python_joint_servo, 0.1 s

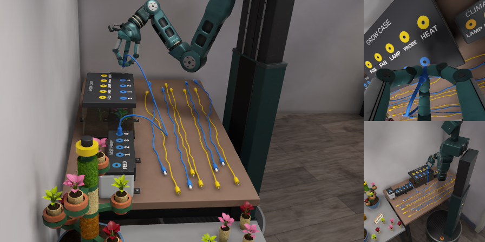R joints 52 12 126 48 -100 150, 397 -205 997, 25 13 -96, -96 -9 -26, 9, tips 0 -12 150, 12 7 151, -11 6 150. Torso joints 722. Base. Camera 954 1228 1529, -46 -77 -45, -88 47 8
arm.servo_j([0.903, 0.213, 2.191, 0.841, -1.737, 2.613])
arm.gripper.move(0.009)
arm.move_thumb(0.000, -0.012, 0.150)
arm.move_index(0.012, 0.007, 0.151)
arm.move_middle(-0.011, 0.006, 0.150)
torso.move(0.722)
base.move(0.000, 0.000, 0.000)

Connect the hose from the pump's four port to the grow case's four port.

arm.servo_j([0.884, 0.283, 2.045, 0.890, -1.798, 2.660])
arm.gripper.move(0.019)
arm.move_thumb(0.001, 0.011, 0.135)
arm.move_index(-0.020, -0.012, 0.121)
arm.move_middle(0.018, -0.006, 0.129)
